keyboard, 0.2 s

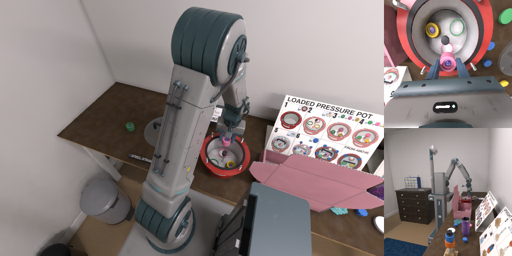R 156 624 442, 0 100 1, -97 0 24, 39. Base. Head -68 50. Camera 767, 0 77 63, 100 1 0

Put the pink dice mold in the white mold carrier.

> d1 f31 s1 x10
